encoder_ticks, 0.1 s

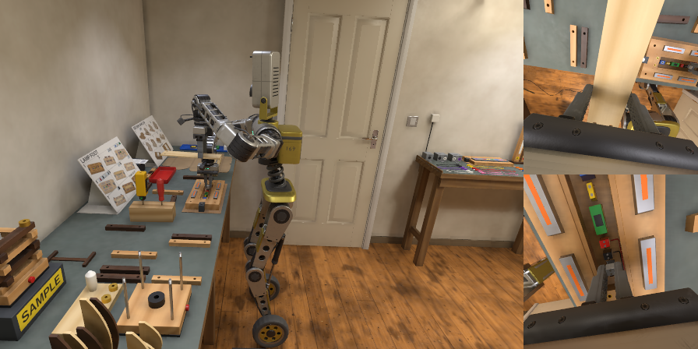R joints 73 33 -95 116 -109 84 -1, 342 -86 46, 0 0 -100, 100 -7 0, 13. L joints 113 64 -79 116 114 -113 49, 340 270 341, 0 1 -100, -15 -99 -1, 57. Torso joints 466. Base. Camera 228 1566 742, -10 -93 -35, -99 9 5
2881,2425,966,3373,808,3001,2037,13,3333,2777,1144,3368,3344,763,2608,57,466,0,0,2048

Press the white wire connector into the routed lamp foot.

2876,2427,962,3372,801,2997,2037,7,3333,2777,1144,3368,3344,763,2608,46,466,0,0,2048
